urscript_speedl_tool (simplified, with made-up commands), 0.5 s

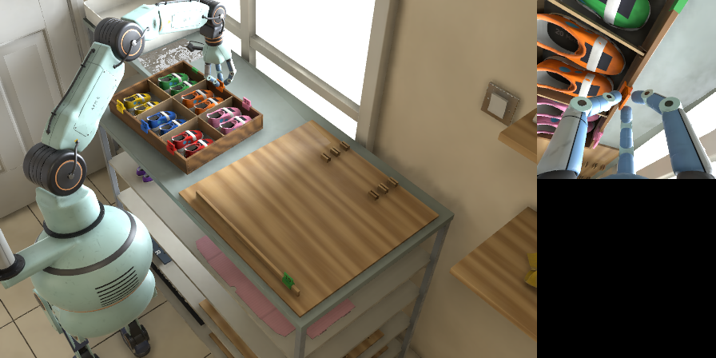R -144 1244 1676, 9 100 -1, 75 -6 66, 18, tips 0 -17 147, 14 8 147, -14 8 147. Base. Camera 2144, 1 71 70, 100 -1 0

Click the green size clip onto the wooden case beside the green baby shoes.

speedl(in_tool([-0.012, 0.001, -0.065, 0.00, 0.00, 0.00]), a=5)
rq_move(222)
set_thumb([0.000, 0.000, 0.000])
set_index([0.000, 0.000, 0.000])
set_middle([0.000, 0.000, 0.000])
set_base([0.000, 0.000, 0.000])
